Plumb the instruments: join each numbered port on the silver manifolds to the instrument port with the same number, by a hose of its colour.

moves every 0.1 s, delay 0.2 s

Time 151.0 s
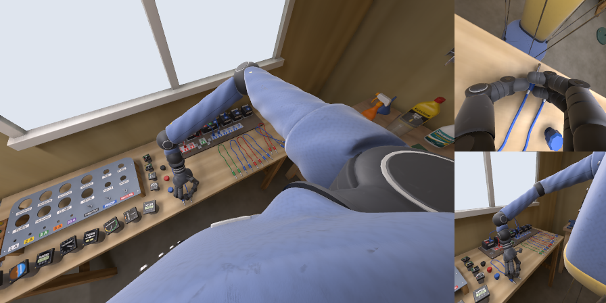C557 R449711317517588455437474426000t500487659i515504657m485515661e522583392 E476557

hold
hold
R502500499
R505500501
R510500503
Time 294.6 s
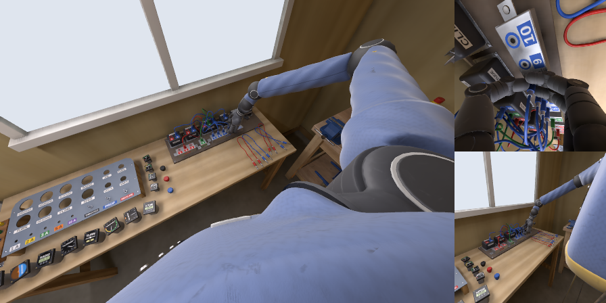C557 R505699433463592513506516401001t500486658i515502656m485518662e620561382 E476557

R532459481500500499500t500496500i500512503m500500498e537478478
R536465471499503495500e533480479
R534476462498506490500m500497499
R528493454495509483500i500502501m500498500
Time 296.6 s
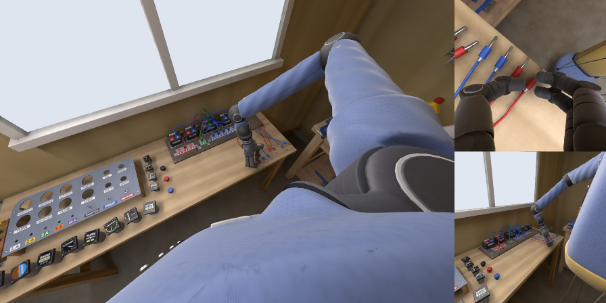C557 R547707369536590476457494410016t500480658i515518660m485519660e597560392 E476557

R499501499501500501500
R500503500501501503500
R500504499501501503500
R501504499
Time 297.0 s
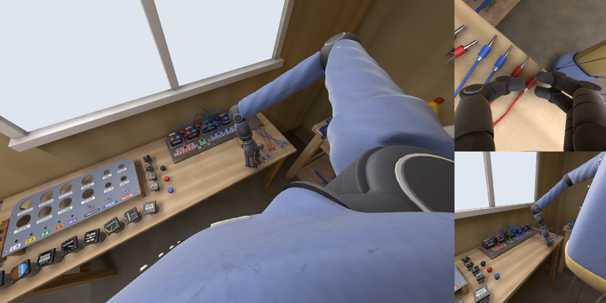C557 R547708369536591477457494410016t500480658i515518660m485519660e597560392 E476557

R500504498
R499504499
R499504499
R499504499
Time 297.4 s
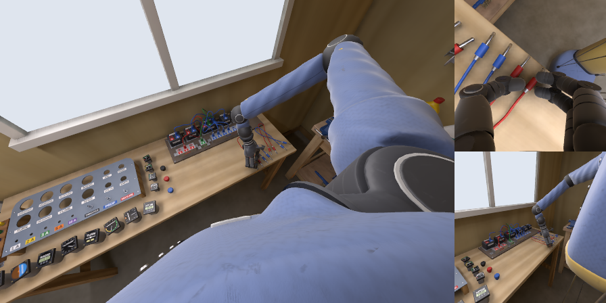C557 R547710369533591477456493410016t500480658i515518660m485519660e599561391 E476557

R500504498
R500503498
R500498499
hold
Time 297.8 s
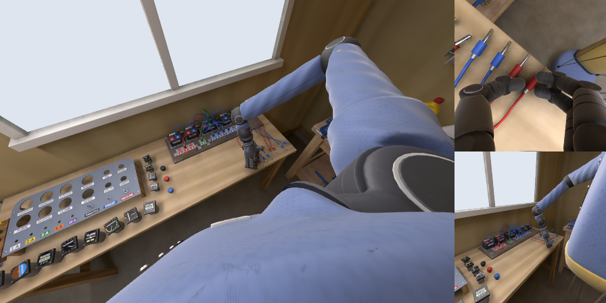C557 R547712369533591477457493410016t500480658i515518660m485518659e599563391 E476557

hold
hold
hold
hold
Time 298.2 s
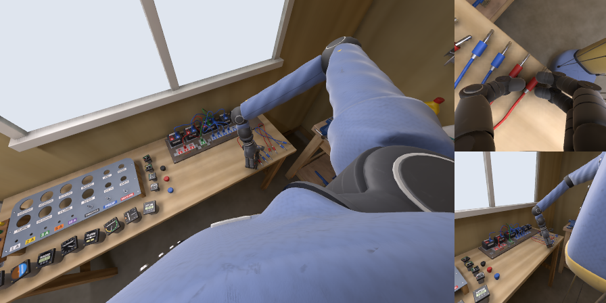C557 R547711369533591477456493410016t500480658i515518660m485519660e599563391 E476557

Rt500505500i500495500m500495500
hold
Ri500495500m500495500
Rt500503500i500495500m500495500
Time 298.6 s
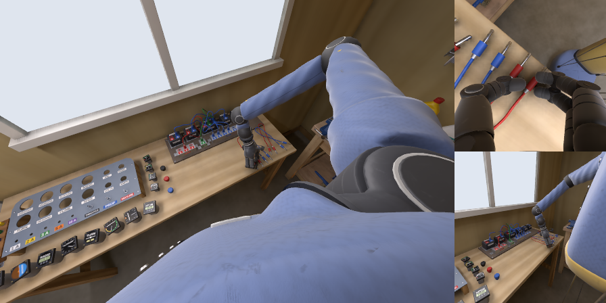C557 R547711369533591477456493410011t500482658i515516660m485516660e599563391 E476557

Rt500498500i500495500m500501500
Ri500495500m500501500
R500500499i500495500
Ri500495500
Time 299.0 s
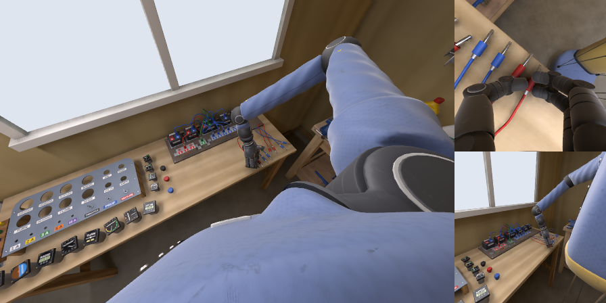C557 R547711369533591477456493410006t500483659i515510660m485514660e599563391 E476557

Ri500495500
Rt500502500i500500499m500499500
R500500498t500506498i500498498m500496499
Rt500509496i500496497m500493497
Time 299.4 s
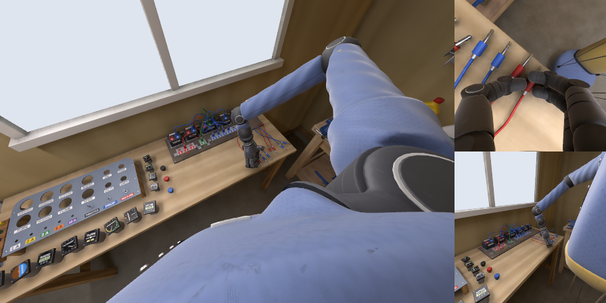C557 R547712369533591477456493410004t500482658i515505660m485514660e599563391 E476557

Rt500509495i500494497m500493497
Rm500492497
Rt500508496
Rt500508496
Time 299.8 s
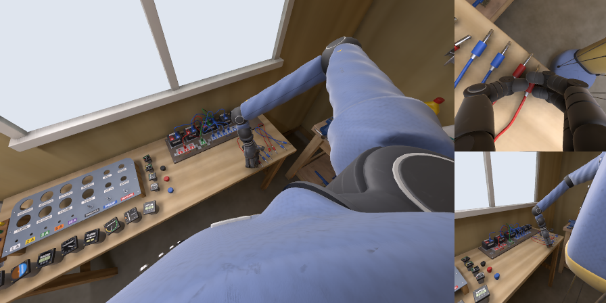C557 R547712369533591477456493410000t500486658i515501657m485513659e599563391 E476557

Ri500498499m500491497
hold
hold
hold
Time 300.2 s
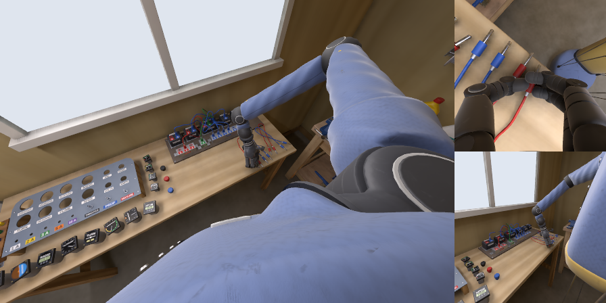C557 R547712369533592477456493410000t500486658i515500657m485514660e599563391 E476557

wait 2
R499487499501501500500
R498472499502502501500
R491457497504505503500t500507496i500498500
R482452495506508505500t500506497i500499500m500492497e522475493
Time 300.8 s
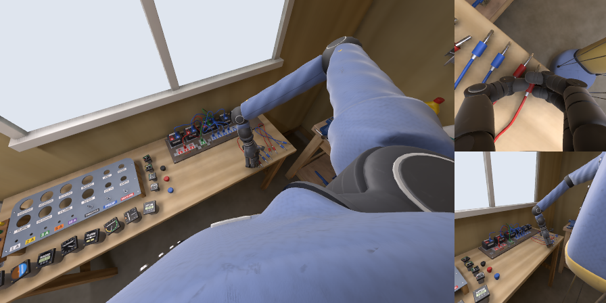C557 R547710369533592477456494410000t500487658i515500657m485513660e600562391 E476557

R465461493508510507500t500507496i500498499m500492496e510482497
R449476491510512508500t500508495m500491496e494493503
R440485490511513508500t500509495i500497499e482499508
R439487490511514508500m500490496e474502509
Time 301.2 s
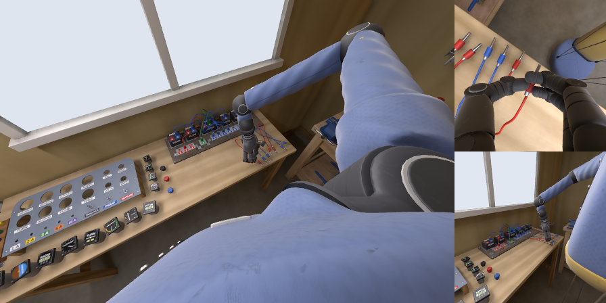C557 R539693368524596483447498415000t500486659i515500657m485513661e607553389 E476557

R439487490512513508500e468502511
R440488489513513507500e459504513
R441488489513514506500e450503514
R441486490513514506500e441501512
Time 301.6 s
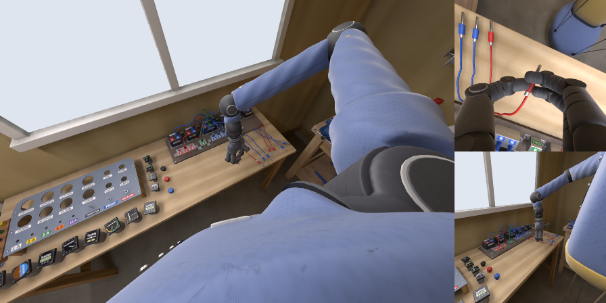C557 R513688365511599496432505427000t500487659i515500658m485513661e595553393 E476557

R443488490513513505500e435501511
R445489490512512504500e428499507
R447490495513512503500
R446489502513513502500
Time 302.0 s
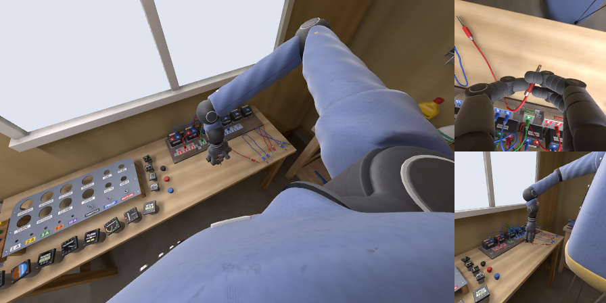C557 R489683361504599513418511443000t500487659i515500658m485513661e568553399 E476557

R446491511514513501500
R447491520515513501500e426492491
R449492525514513500500e427484486
R451493526514513500500e425477481
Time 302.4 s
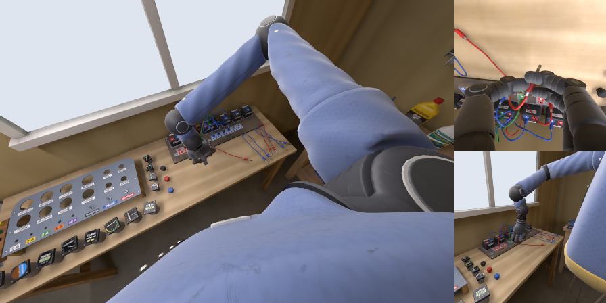C557 R467679363505595530409517462000t500487659i515500658m485513661e535551399 E476557

R453493526514513499500e424474475
R453493525513512498500e424474469
R454496525512512498500e429478466
R460510526510510498500e433485463
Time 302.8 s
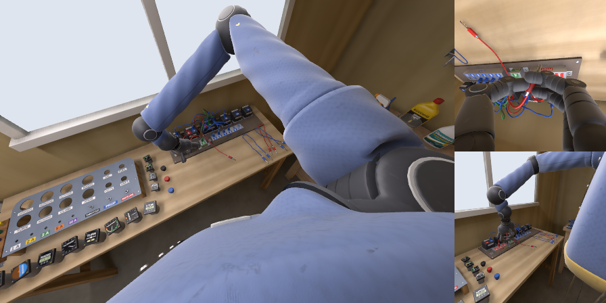C557 R446676375512587547404522484000t500487659i515500658m485513661e503543391 E476557

R468526527508507498500e440495463
R479531521e460507474
R490524513502501500500e483514489
R498514506
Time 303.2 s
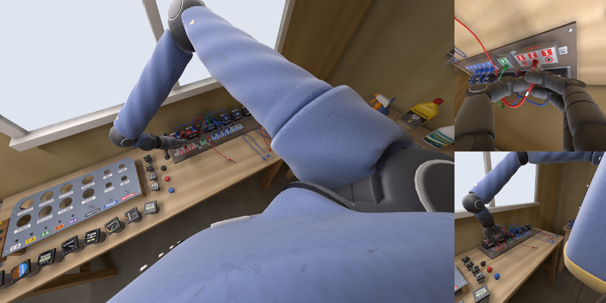C557 R430681387523579556404526502000t500487659i515500658m485513661e475536376 E476557

Rm500491495
Rt500507496i500499500m500492496
R501499498
hold
